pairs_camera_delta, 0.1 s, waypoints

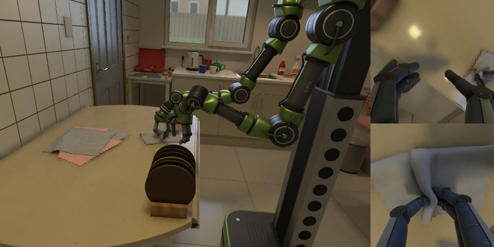R -132 70 1299, -6 93 36, 96 -5 28, 1, tips 0 -10 146, 12 8 147, -12 8 147. L -30 62 1033, -15 87 46, -60 -45 66, 50, tips 0 34 145, 12 -33 146, -12 -33 147. Base. Camera 1342, 6 -93 -36

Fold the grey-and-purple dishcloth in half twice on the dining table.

R: position x=+1 y=-30 z=-7 rotation rx=-0.1 ry=-0.4 rz=+0.2 grip=-1 thumb thumb_x=+0 thumb_y=+27 thumb_z=-15 index index_x=+0 index_y=-22 index_z=-11 middle middle_x=+0 middle_y=-21 middle_z=-11 | L: position x=+0 y=+0 z=-1 rotation rx=-0.3 ry=+0.8 rz=+0.3 grip=+1 thumb thumb_x=+0 thumb_y=+0 thumb_z=+0 index index_x=+0 index_y=+0 index_z=+0 middle middle_x=+0 middle_y=+0 middle_z=+0 | base forward=+0 left=+0 turn_left=+0.0
